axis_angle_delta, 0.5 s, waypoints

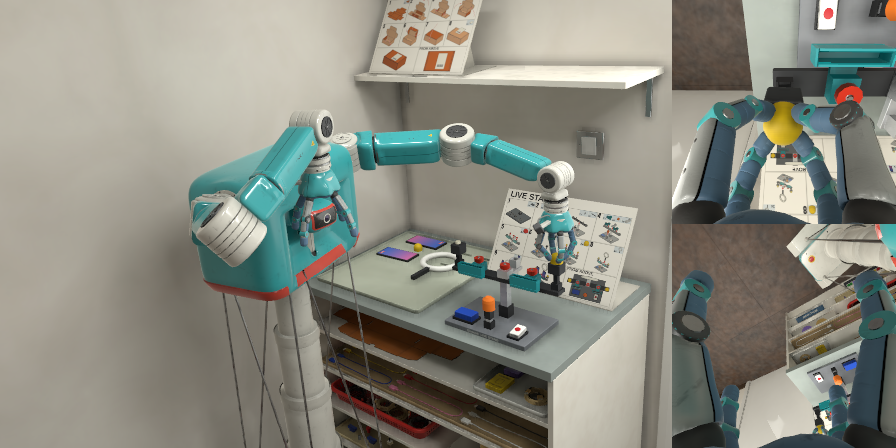R 285 -209 487, 0 0 -100, 0 100 0, 126, tips 0 -73 123, 72 0 123, 0 72 123, -72 0 123. L 612 344 237, 1 0 -100, -85 -52 -1, 22, tips 0 17 122, 18 0 122, 0 -19 122, -18 0 122. Base. Camera 1040 -1264 961, -53 78 -34, 84 53 -11

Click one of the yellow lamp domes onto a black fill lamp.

right position: 0.0 0.0 0.0; rotation: 0.07 -1.00 0.01 0.1
left position: 0.0 -0.1 -0.6; gripper: 0.8; thumb: 0.0 -2.4 -1.6; index: -3.5 -0.1 -2.6; middle: 0.0 3.5 -2.6; ring: 3.4 -0.1 -2.6
base: 0.0 0.0 0.0
